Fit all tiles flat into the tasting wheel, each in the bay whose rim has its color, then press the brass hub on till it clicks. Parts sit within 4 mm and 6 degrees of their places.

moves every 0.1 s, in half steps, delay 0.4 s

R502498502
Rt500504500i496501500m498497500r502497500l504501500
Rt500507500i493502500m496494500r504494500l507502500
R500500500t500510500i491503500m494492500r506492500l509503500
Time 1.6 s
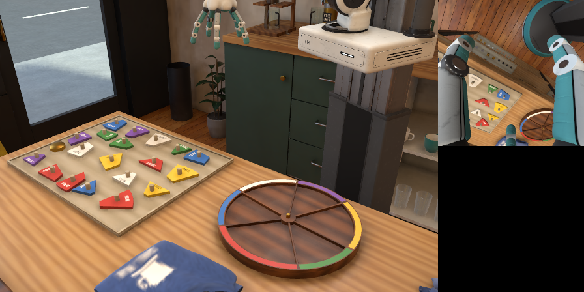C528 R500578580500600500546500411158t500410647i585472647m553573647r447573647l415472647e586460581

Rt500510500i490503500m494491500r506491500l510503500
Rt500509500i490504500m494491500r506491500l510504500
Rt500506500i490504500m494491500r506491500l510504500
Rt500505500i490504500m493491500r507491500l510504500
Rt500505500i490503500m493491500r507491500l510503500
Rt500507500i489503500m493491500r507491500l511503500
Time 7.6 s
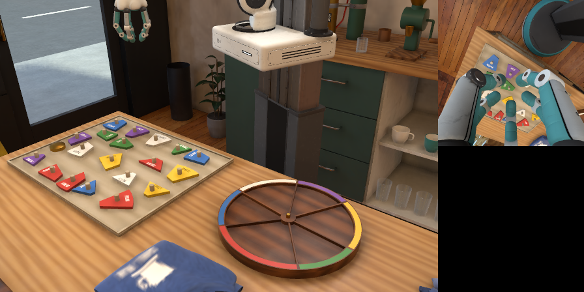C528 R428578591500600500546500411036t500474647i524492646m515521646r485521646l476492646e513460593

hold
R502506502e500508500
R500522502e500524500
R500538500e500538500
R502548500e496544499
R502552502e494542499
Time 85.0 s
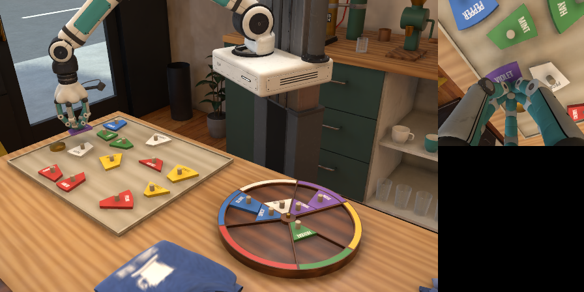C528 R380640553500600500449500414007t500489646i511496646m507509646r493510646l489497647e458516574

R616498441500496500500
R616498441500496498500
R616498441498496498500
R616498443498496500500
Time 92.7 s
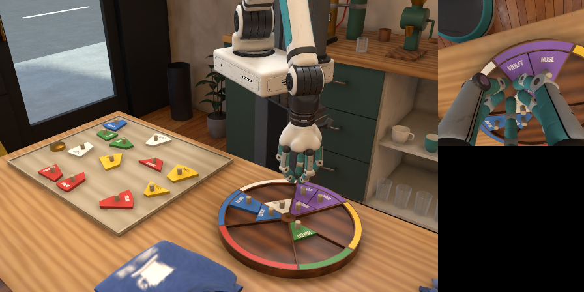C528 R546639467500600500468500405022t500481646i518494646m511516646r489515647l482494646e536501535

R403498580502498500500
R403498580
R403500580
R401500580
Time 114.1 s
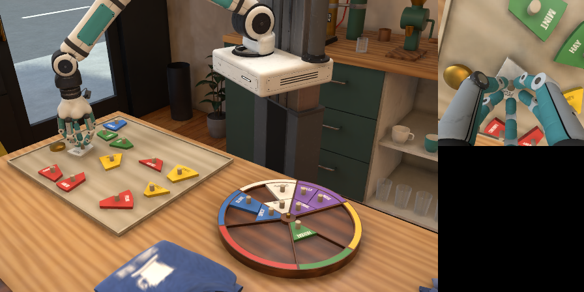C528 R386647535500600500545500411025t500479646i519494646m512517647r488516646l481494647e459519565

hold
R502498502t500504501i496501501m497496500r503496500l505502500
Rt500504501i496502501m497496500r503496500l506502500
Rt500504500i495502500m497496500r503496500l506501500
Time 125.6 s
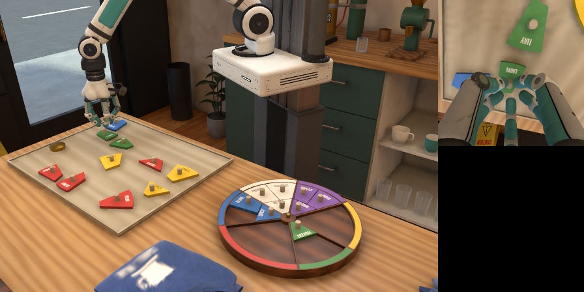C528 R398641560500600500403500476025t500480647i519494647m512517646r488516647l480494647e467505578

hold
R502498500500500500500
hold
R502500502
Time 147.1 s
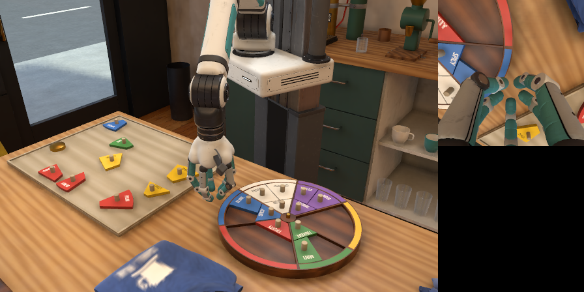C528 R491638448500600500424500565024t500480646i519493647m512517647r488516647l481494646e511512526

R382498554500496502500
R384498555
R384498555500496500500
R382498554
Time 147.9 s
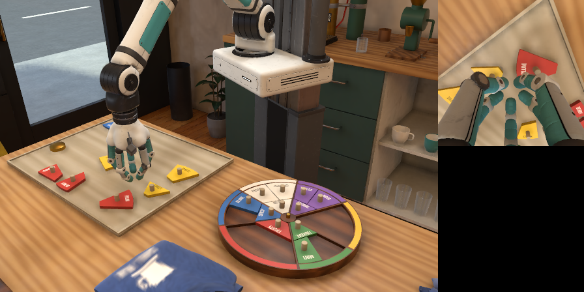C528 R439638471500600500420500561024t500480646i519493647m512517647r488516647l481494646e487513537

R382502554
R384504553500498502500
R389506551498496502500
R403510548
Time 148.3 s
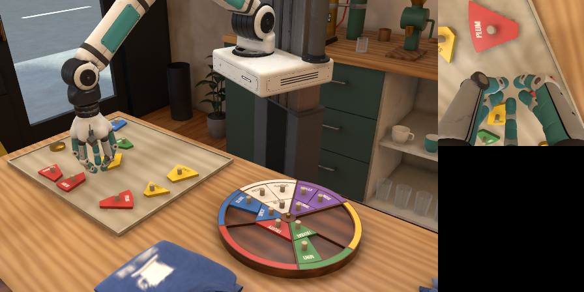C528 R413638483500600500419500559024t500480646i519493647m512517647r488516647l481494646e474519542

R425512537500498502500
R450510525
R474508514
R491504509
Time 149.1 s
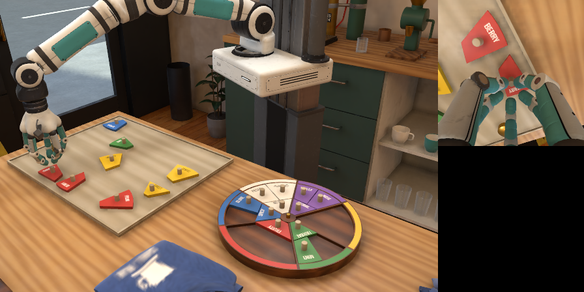C528 R375642500500600500417500556024t500480646i519493647m512517647r488516647l481494646e456541549

R501514504
R501524504
R502528502
R502526502
R502518502
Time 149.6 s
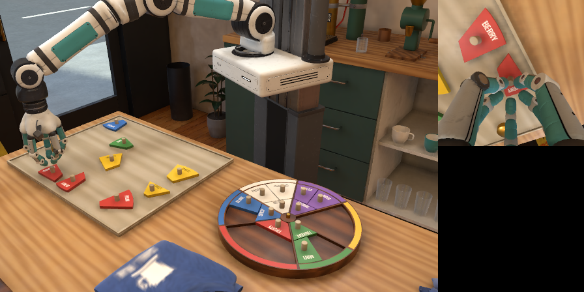C528 R375642500500600500417500556024t500480646i519493647m512517647r488516647l481494646e456541549

R501508504
R501504504t500501501i498501500m499498500r501499500l501501500
Rt500504501i495502500m497496500r503496500l504502500
hold
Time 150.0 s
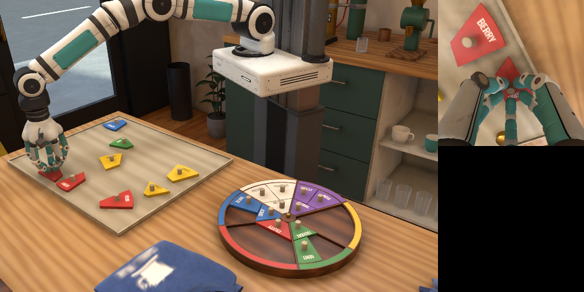C528 R375648500500600500417500556024t500480646i519493647m512517647r488516647l481494646e455545549

R502498502t500506500i494502500m497496500r503496500l505501500
Rt500506500i494502500m497495500r503496500l505501500
Rt500506500i494502500m497495500r503496500l505501500
Rt500506500i494502500m497495500r504496500l505502500
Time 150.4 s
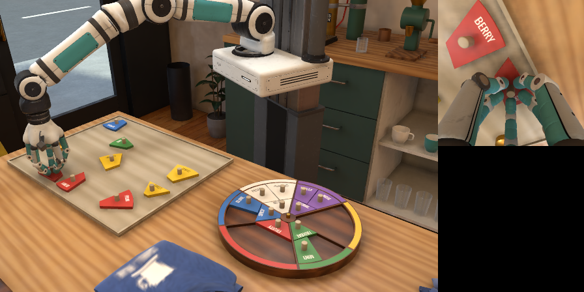C528 R375650500500600500417500556022t500481647i518494647m511516647r488515647l481494646e454545548

Rt500501499i498500499m499499499r501499499l505502500
Rt500505497i493502496m496495496r504495496l505502497
Rt500510493i486504491m492489491r508489491l511503492
Rt500515492i480506487m488483488r512484488l517505488
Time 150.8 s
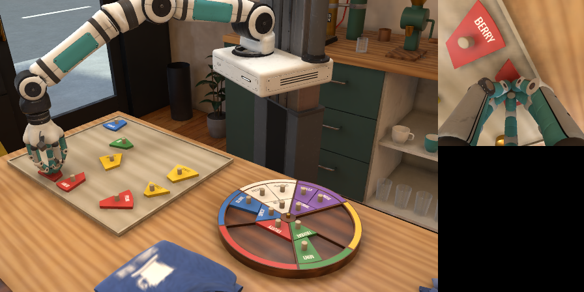C528 R375650500500600500417500556011t500487648i512496648m508511647r491511647l487496647e455545548

Rt500515492i480507487m488483488r512484488l518505488
R502494502t500514492
R502484502
R502472502
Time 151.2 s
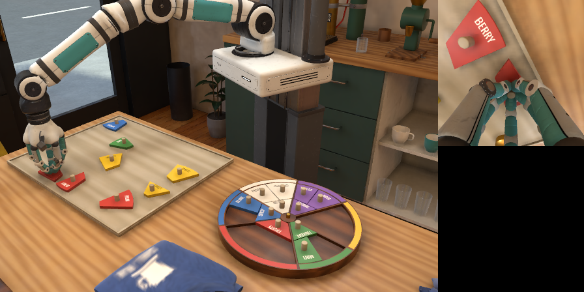C528 R375650500500600500417500556009t500488647i511496648m507510647r492510647l488496647e455545548

R506460501500498500500
R513454496500496500500
R530458487500492500500
R552466476500488500500
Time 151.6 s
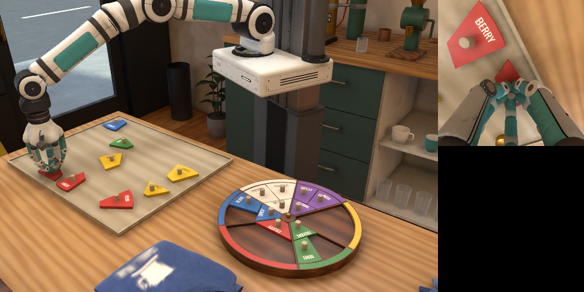C528 R375649500500600500417500556007t500489647i510497647m507510647r492510647l489496646e455545549

R577476461500484500500
R597486452500478500500
R608492446500474498500
R612496445500472498500
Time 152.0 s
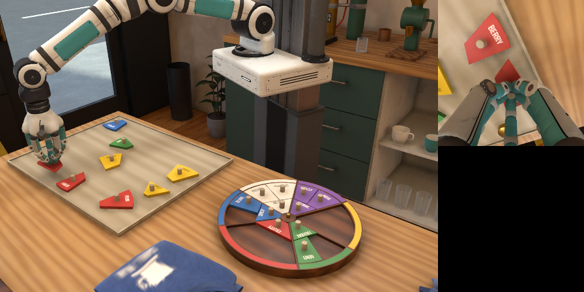C528 R378641498500600500415500553007t500489647i510497647m507510647r492510647l489496646e457537548

R614498443500472500500
R614498443500474500500
R614496443500474498500
R614496443498472498500
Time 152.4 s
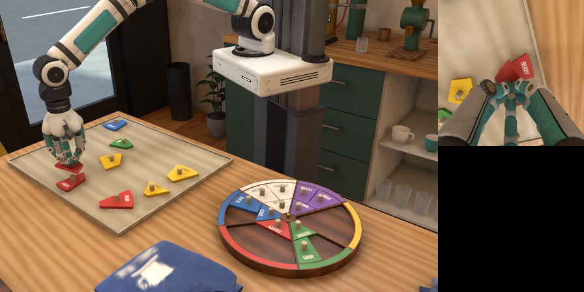C528 R397638488500600500408499539007t500489647i510497647m507510647r492510647l489496646e467525544

R614496443498472500500
R614498445500474500500
R614498443500474498500
R614498443500474498500
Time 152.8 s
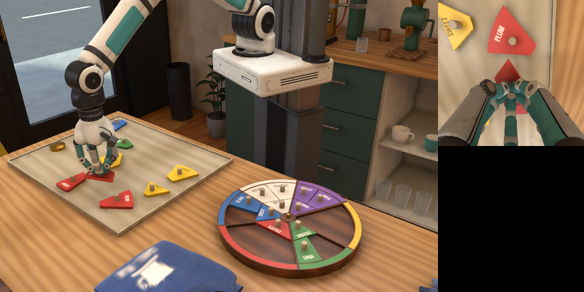C528 R422638475499600501402499519007t500489647i510497647m507510647r492510647l489496646e479518538

R614498443498472500500
R614498443498472500500
R616496445500474498500
R614496445500474498500
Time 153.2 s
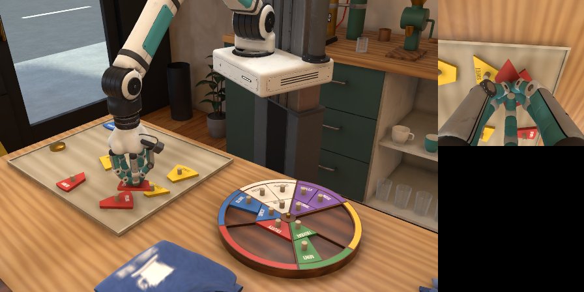C528 R447638462499600501400499499007t500489647i510497647m507510647r492510647l489496646e491515532

R614498443498472500500
R614502443498472500500
R610502444500474498500
R603506449500476498500
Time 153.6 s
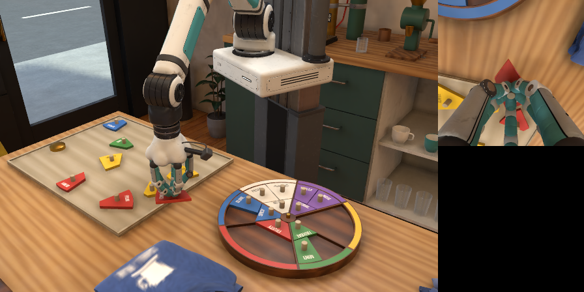C528 R472638449499600501402499478007t500489647i510497647m507510647r492510647l489496646e502515526

R585510459498480500500
R563514471498484500500
R537518485
R517518495498496498500
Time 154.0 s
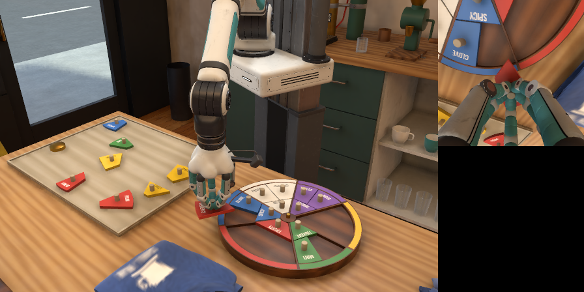C528 R497638435499600501409500459007t500489647i510497647m507510647r492510647l489496646e514520520

R506516499r511485489l517506489
R502510500
hold
hold
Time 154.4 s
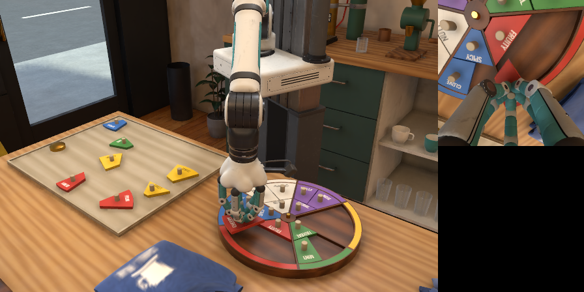C528 R511642428499600501414500448007t500489647i510497647m507510647r492510647l489496646e520526515

hold
R505500505497502508500
R509502507494502515500m489483487
R509504507493502519500
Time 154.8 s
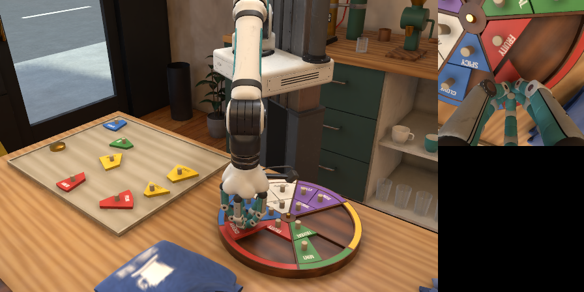C528 R512645428500600500415500448007t500489647i510497647m507510647r492510647l489497646e520527514

R507502505493502517500
R507502505496500510500
R507502505
R501504506503500494500
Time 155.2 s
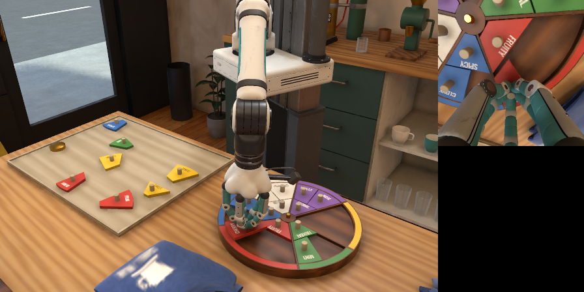C528 R513645428495600498415494448007t500489647i510497647m507510647r492510647l489497646e522526515

R497506504506500487500
R493506503507500483500
R491504503504500485500
R493502503504500490500
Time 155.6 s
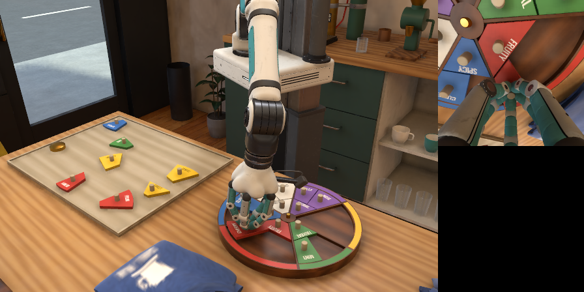C528 R514646428487599495415486449007t500489647i510497647m507510647r492510647l489497646e525525515

R499502504
R499502504500500498500
hold
hold
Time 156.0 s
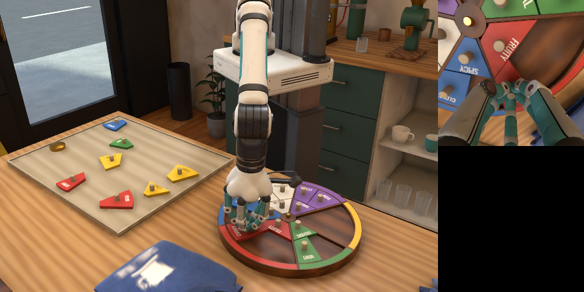C528 R513648429498600499414497449007t500489647i510497647m507510647r492510647l489497646e521528514

Rt500511494i486505491m492487491r509489492l513504492
Rt500504498i495502497m497495497r503496497l505501497
Rt500499500i501500500m500501500r500501500l499500500
hold
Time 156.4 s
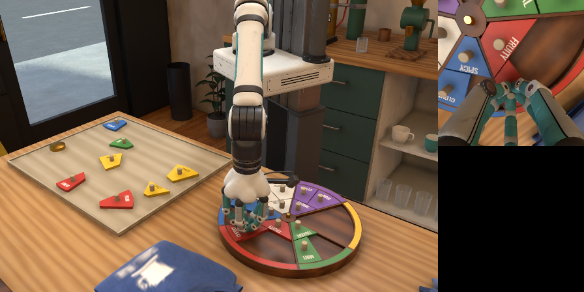C528 R513648429500600500414500449009t500488647i511496647m507511647r492511647l488496647e521529514

Rt500499500m500501500r499500500l499500500
Ri501500500r499500500
Rt500497500i503499500m502502500r498502500l497499500
Rt500495499i505498499m503503499r497504499l496499499
Rm503504499r498503499
Rt500495500i504499500r499501500l499500500
R502496502i502500501r501499501
R502486502t500498501i500500501m500500501r500500501l500500501
R502476502t500503498i497501498m498497498r502498498l503500498
R497464504t500509496i489503494m494491495r506492494l509503495
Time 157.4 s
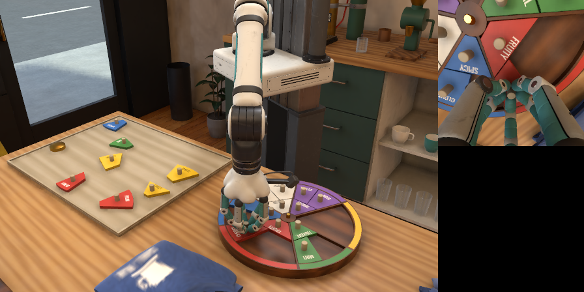C528 R513648429500600500414500449017t500484646i515495646m510513646r489514646l484495646e520529514

R491460509500498500500t500510495i487504492m492489493r508490492l512504493
R477464521500496500500t500505498i493502496m496494496r504495496l506502496
R458472534500494500500t500496501i504499501m502503501r498503501l496499501
R438480547500492500500t500492503i509497504m505507504r495507504l491497504
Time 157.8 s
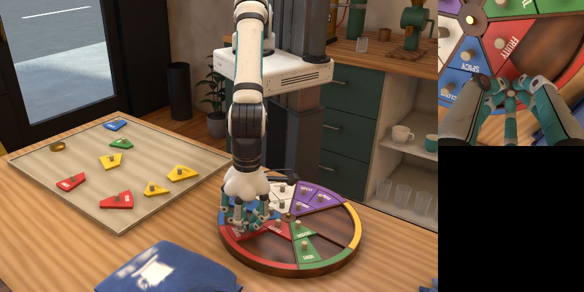C528 R513646429500600500414500449019t500482647i516495647m511515646r490514647l484495646e521527514

R422488559500490500500t500492503i509497504r495507504l491497504
R413494567500490500500
R410496571500488500500l497499501
R408496571502488500500m501501500
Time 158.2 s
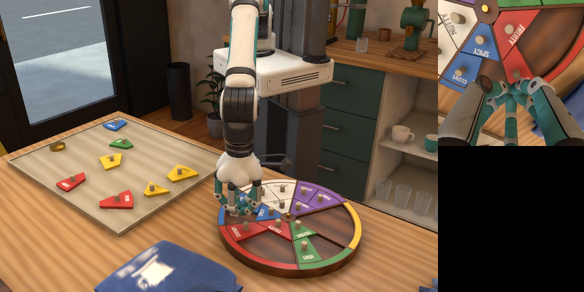C528 R507639432500600500416500446008t500487644i510497643m507510643r493509643l489496643e518521518

R408498569502488502500i501500500m501501500
R408500569500488502500
R408502569500488500500
R412506569500488500500
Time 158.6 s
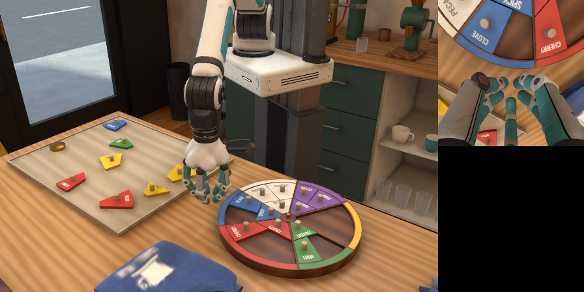C528 R489638446500600500420500440023t500480647i519494647m511515647r489516647l481494647e510513525

R417508564500490502500
R433510552502492502500
R451512539502494500500
R472510526500496500500
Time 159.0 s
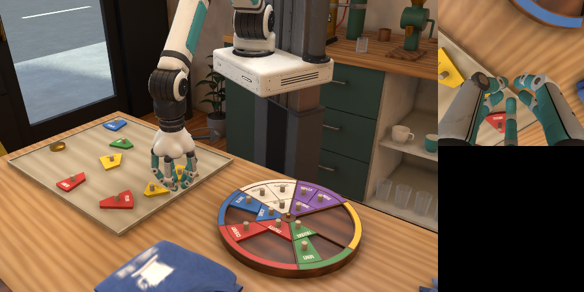C528 R466638462500600500427500432024t500480647i519494647m512516647r488516647l481494647e498509534

R486506514
hold
hold
hold
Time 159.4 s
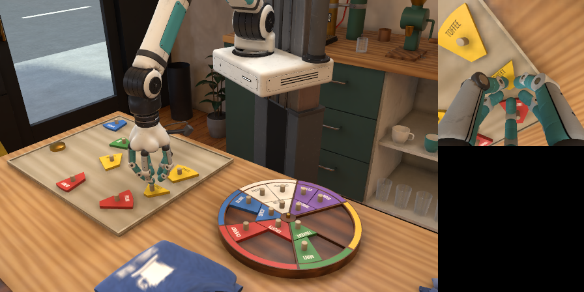C528 R454641472500600500431500428024t500480647i519494647m512516647r488516647l481494647e493509536

R501506504
R501516504
R501524504
R500526502
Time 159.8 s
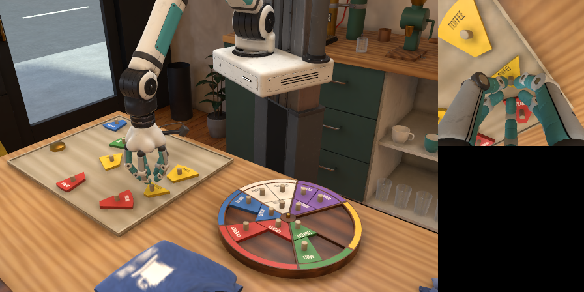C528 R452642473500600500431500427024t500480647i519494647m512516647r488516647l481494647e492509537

R499524504
R501518504
R502510502
R502504502t500503500i498501500m499498500r501498500l502501500
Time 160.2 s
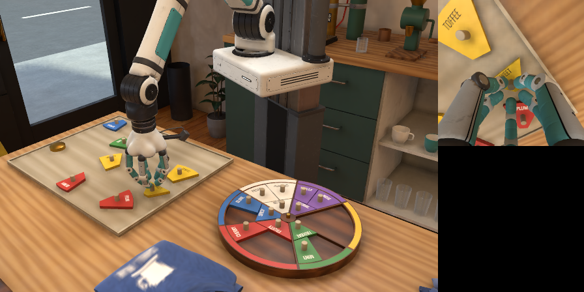C528 R452646474500600500431500427024t500480647i519494647m512516647r488516647l481494647e491511535

Rt500506500i495502500m497496500r503496500l505502500
Rm497496500
Rt500506500i494502500m497496500r503495500l505502500
Rt500506500i494502500m497495500r503495500l505502500
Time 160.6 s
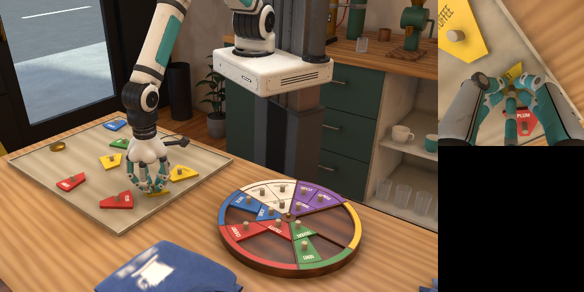C528 R452650474500600500431500428024t500480647i519494647m512516647r488516647l481494647e490514534

Rt500506500i494502500m497496500r503495500l505502500
Rt500503499m496495499r504495499l506502499
Rt500501499i499500499m499499499r501499499l506502499
Rt500506497i493502496m496495496r504495496l505501497
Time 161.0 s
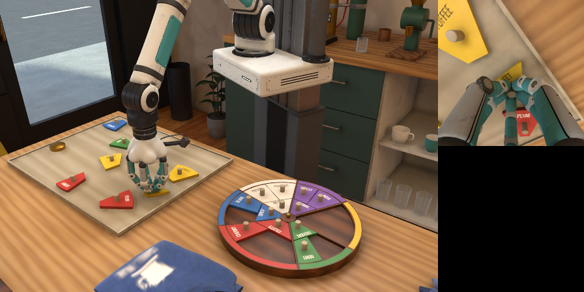C528 R452650474500600500431500428013t500486647i514496647m509512647r491512647l485495647e490514534

Rt500511494i486504491m492489492r508489492l512504492
Rt500515492i481506488m489484489r511484489l516505489
Rt500512494i484505491m491487492r510487491l513504492
R500496502
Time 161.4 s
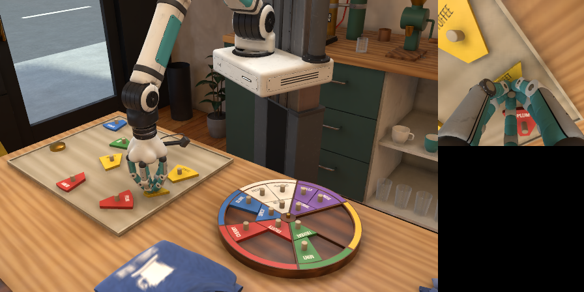C528 R452650474500600500431500428010t500487648i513496648m508511648r492511648l488496648e490514534

R500486502m491487491
R502472502
R506460501
R512454498500502500500
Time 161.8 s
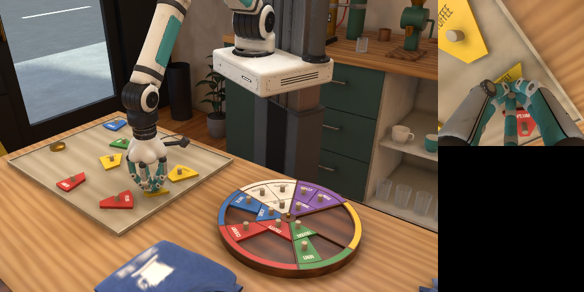C528 R452650474500600500431500428008t500489647i511496647m508510647r493510647l489497647e490514534

R530458490500510500500
R549468481500516500500
R575478473500522500500
R594486466500530500500
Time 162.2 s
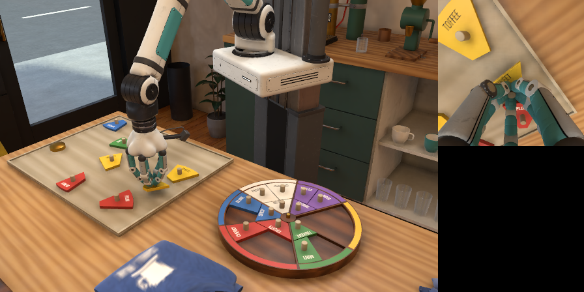C528 R452644473500600500431500428008t500489648i511496648m507510647r493510647l489497647e491511535

R607492462500534500500t500512493i484506490m491486490r510487490l514504491
R609496460500534500500t500513492i482506489m490485489r511485489l515505490
R611498461500534500500t500514492i481507488m489483488r512484488l517505489
R611498461500536498500t500515491i480507487m488483487r513483487l518505488
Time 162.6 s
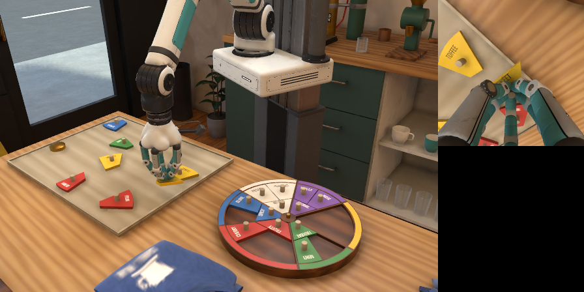C528 R465638468500600500421499438008t500489648i511496648m507510647r493510647l489497647e498507536

R612496459498536498500
R611498461498536500500
R611498461500536500500
R611498461500534498500
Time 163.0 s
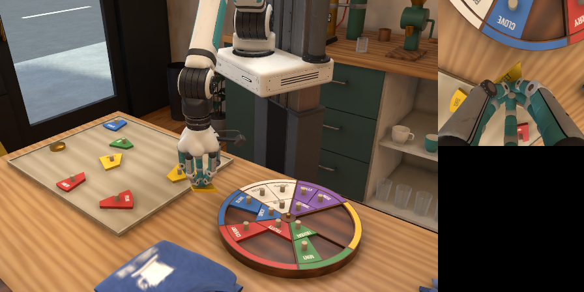C528 R489638459499600501408499461007t500490647i511497647m507510647r493510647l489497647e509506532

R611498461498534498500
R609500462498536500500
R607502462498534500500
R601506465500532500500
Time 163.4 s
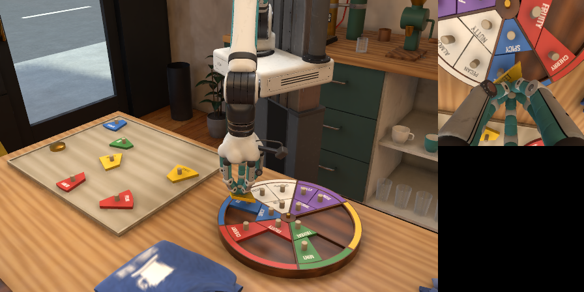C528 R513638449499600501401499487007t500490647i511497647m507510647r493510647l489497647e520508527

R582510470500526500500
R560514479498520498500
R536518489498512498500
R517520497
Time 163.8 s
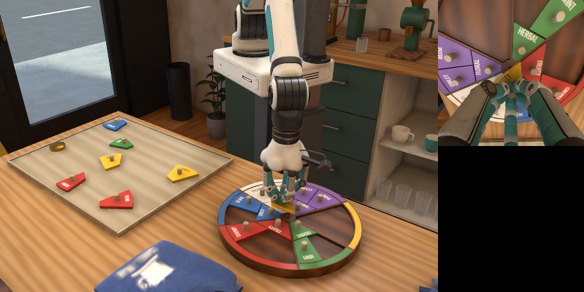C528 R537638441499600500401499513007t500490647i511497647m507510647r493510647l489497647e531513523

R506516499
R502512502
R500504502
hold
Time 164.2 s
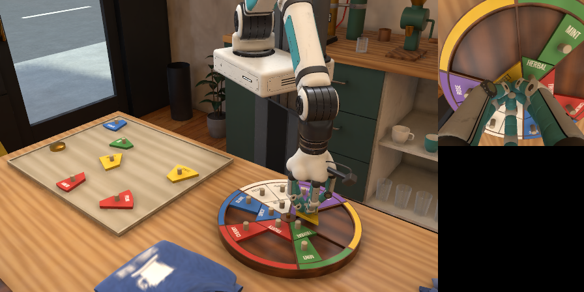C528 R549642436500600501403499525007t500490647i511497647m507510647r493510647l489497647e538520519

hold
R501502504500504500500
R501506504500506500500i480508487m489482487l517506489
R501510504
